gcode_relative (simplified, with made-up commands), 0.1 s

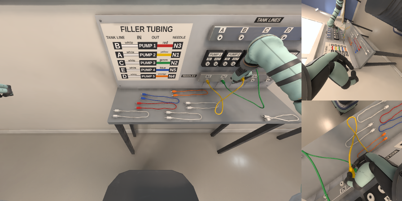R 550 -474 1055, 29 -79 -54, 15 60 -79, 3, tips 15 27 90, 15 49 92, 5 37 53. L 343 441 1157, 45 12 -88, -26 97 0, 0, tips 15 -30 90, 16 -48 92, 6 -37 62. Base. Head 0 43. Camera 132 0 1379, 65 0 -76, 0 -100 0

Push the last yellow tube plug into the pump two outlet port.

T1 G91 G1 X15.0 Y-1.4 Z5.6 A-2.3 B0.4 C3.9 S0.0
T1 M100 (thumb) 0.4 1.8 -0.7
T1 M100 (index) 0.5 -1.4 -0.8
